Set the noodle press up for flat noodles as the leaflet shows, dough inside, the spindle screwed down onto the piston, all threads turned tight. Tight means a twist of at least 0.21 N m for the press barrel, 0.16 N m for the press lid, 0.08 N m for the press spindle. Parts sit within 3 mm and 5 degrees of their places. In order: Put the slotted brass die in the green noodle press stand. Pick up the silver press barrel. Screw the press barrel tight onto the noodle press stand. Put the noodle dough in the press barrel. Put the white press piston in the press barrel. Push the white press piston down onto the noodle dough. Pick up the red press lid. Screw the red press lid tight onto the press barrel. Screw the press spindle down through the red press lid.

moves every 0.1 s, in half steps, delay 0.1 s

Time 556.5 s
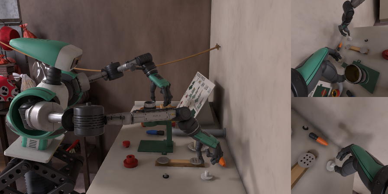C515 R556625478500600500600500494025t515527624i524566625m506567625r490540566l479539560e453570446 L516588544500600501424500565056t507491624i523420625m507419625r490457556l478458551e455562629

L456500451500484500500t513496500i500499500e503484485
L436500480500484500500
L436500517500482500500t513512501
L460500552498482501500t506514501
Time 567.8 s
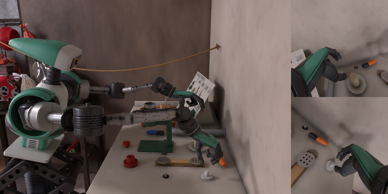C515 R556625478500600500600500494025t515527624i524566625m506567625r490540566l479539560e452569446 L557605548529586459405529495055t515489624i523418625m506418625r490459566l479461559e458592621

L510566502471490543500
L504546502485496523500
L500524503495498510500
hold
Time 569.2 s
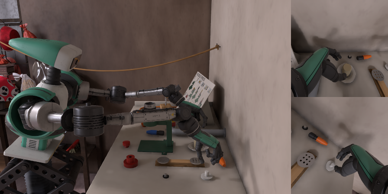C515 R556625478500600500600500494025t515527624i524566625m506567625r490540566l479539560e452569446 L559619547508582444401500486055t515489624i523418625m506418625r490459566l479461559e459595616

L502534477t500495500i500502500m500503500l500500499
L502540472t500498500m500502500l500500501
L502534472t500497500l500500501
L503524482t500495499i500504500m500503499r500500498l500500498
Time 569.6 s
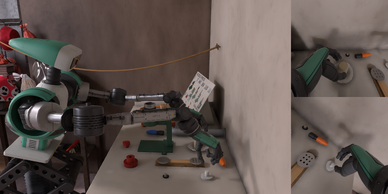C515 R556625478500600500600500494025t515527624i524566625m506567625r490540566l479539560e452569446 L560627542508582444401500486051t515486624i523420625m506420625r490459566l479461560e459598611

L499512490t500496500i500505500m500505500r500501500l501500500
L499508498t500492500i500509500m500510500
L500504500t500499500i500501500m501500500r500500501l500500501
L500504500t500494499i500502499m500502499r500499499l500500499
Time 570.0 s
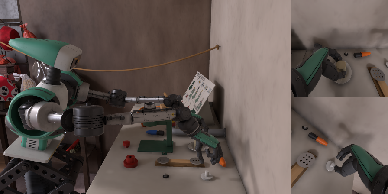C515 R556625478500600500600500494025t515527624i524566625m506567625r490540566l479539560e452569446 L560629541508582444401500486038t515480624i523427625m506427625r490460566l479461559e459598610

Lt500494499i500502499r500500497l500500497
Lt500494499i500503500m500503500r500500497
Lr500500497l501499497
Lt500494500i500503500m500503500r500500497
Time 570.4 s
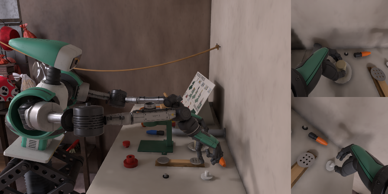C515 R556625478500600500600500494025t515527624i524566625m506567625r490540566l479539560e452569446 L560629541508582444401500486036t515478624i524427625m506427625r490460562l479461556e459599610

L500496500l501499498
L500484500t500494499i500504499m500504499r500500497l500500498
L499464498t501493499r500499498l500500498
L496428501i499504500m500504499r500499498l500499498e506468510
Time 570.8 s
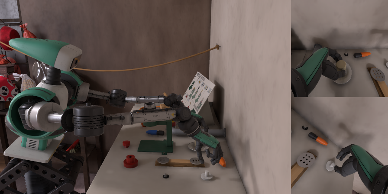C515 R556625478500600500600500494025t515527624i524566625m506567625r490540566l479539560e452569446 L560626541508582444401500486034t515477624i524428625m507428625r490460559l479460554e459597610

L491398505e509456514
L482384507e507454518
L471380506r500499499e504454520
L459380511e500456528
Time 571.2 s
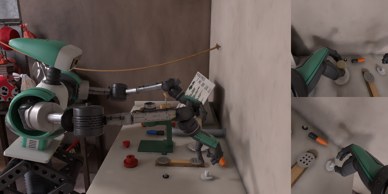C515 R556625478500600500600500494025t515527624i524566625m506567625r490540566l479539560e452570446 L556603542508582444401500485033t515476624i523429626m507428625r490459558l479459552e461588614

L448384515e496460532
L433394517498500501500t501493499i500504499m500504499e493468538
L422400516e488470542
L410416518e485476547
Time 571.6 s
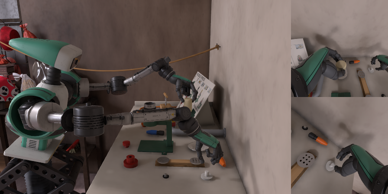C515 R556625478500600500600500494025t515527624i524566625m506567625r490540566l479539560e452569446 L545582545509582443401500485032t515476624i523429625m507429625r490458557l479459552e460582620

L400426519
L391446519
L384460517
L384480514
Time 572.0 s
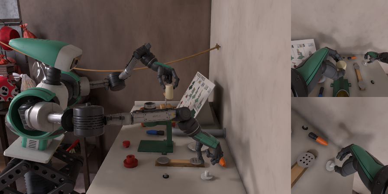C515 R556625478500600500600500494025t515527624i524566625m506567625r490540566l479539560e452570446 L519567549509582443401501484031t515476624i523430625m507429625r490458557l479459552e455578633

L394496508e475500542
L429512502e480504532
L464520501e490510516
L489518499
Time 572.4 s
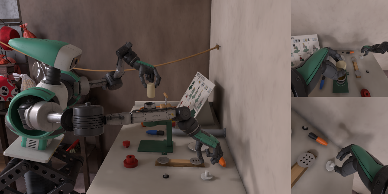C515 R555625478500600500600500494025t515527624i524566625m506567625r490540566l479539560e452570446 L503568550509582443401500485031t515476624i523430625m507429625r490458557l479459552e451579639

hold
hold
hold
L498498501
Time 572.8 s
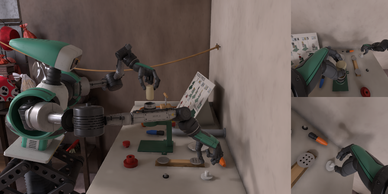C515 R556625478500600500600500494025t515527624i524566625m506567625r490540566l479539560e452570446 L503569550508582443401500485031t515476624i523430625m507429625r490458557l479459552e451580640

hold
hold
L498500501
hold
hold
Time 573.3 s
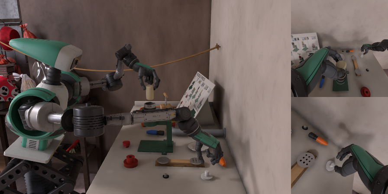C515 R556625478500600500600500494025t515527624i524566625m506567625r490540566l479539560e452570446 L503569550508582443401500485031t516476624i523430625m507429625r490458557l479459552e450580640

hold
L497508500
L494518500
L496526501
L498530501
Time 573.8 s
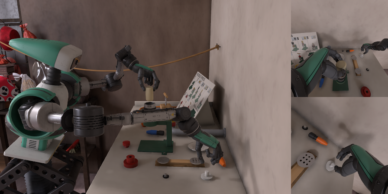C515 R556625478500600500600500494025t515527624i524566625m506567625r490540566l479539560e452570446 L502572550508582443401500485031t516476624i523430625m507429625r490458557l479459552e450582641

L500534500
L500538500
L500538500
L500532500
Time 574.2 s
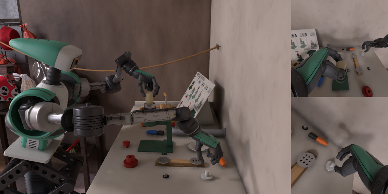C515 R556625478500600500600500494025t515527624i524566625m506567625r490540566l479539560e452570446 L502580550508582443401500485031t516476624i523430625m507429625r490458557l479459552e448586643

L498518501
hold
hold
L499498498
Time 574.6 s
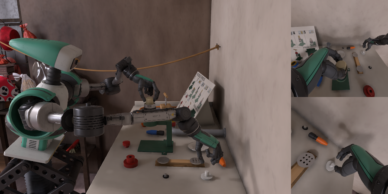C515 R556625478500600500600500494025t515527624i524566625m506567625r490540566l479539560e452570446 L502583550508582443401500485031t516476624i523430625m507429625r490458557l479459552e447587643

hold
hold
Lt500493499i500504500
L499498498
hold
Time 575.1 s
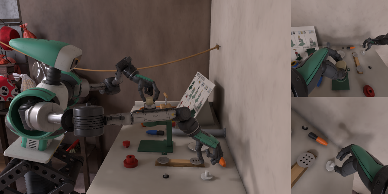C515 R556625478500600500600500494025t515527624i524566625m506567625r490540566l479539560e452570446 L502583550508582443401500485031t515475624i523430625m507429625r490458557l479459552e447587643

hold
hold
R498520501 L498496501t500497500i500502500m500502500
R497542500t500502500i500498500m500497500 L498492501t501500500i500499500m500501500
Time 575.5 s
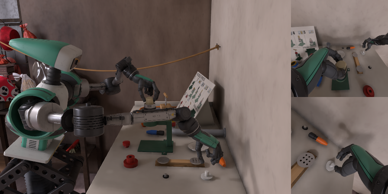C515 R556625478500600500600500494025t515527624i524566625m506567625r490540566l479539560e453570446 L502583550508582443401500485030t515475625i524430626m507429625r490458557l479459552e447587643

R497550500t500503500i500499500m500499500 L500486500t500501500m500499500
R499540498t501506499i500498500m500498499r500500497l500500498 L500480500t500501500i500498500m500498500
R500524500t500504500i500496500m500496500r500500501l501500500 L498474501t500502500i500498500m500497500
R500510500t500503500i500496500r500500501l500500501 L497472500t500507500i500494500m500493500r500500502l500501502
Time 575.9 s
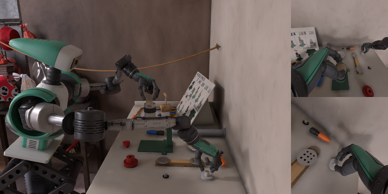C515 R555635478500600500600500494018t515531624i524565625m506565625r490540565l479539559e453574447 L502580550508582443401500485033t515477625i524429626m507428625r490458557l479459552e448586642

R500504500t500502500i500495500m500496500l500500501 L499474498t500510500i500491500m500491500r500500504l501502503
R499504498t500503500i500495500m500495500 L500478500m500494500r500501503l501503503
Rt500503500i500495500 L500486500l501502503
Rt500498500i500501500m500495500 Lr500500502l500500502
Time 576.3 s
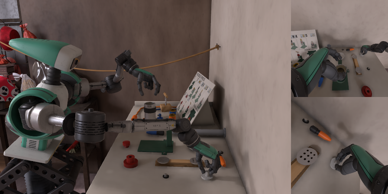C515 R556636478500600500600500494011t515534624i524559626m506559625r490540566l479539560e453574447 L502575550508582443401500485052t515486625i524420626m507419625r490459561l479462556e449583641

R498500501t500502499i499498499m500499499 Lr500500502l500500502
Rt501507498i499496499m500499499r500500497l501500498
Rt500506498i500497499m500501499l501500497 Lr500500502l500500502
Rt500505499m500500499r500500497
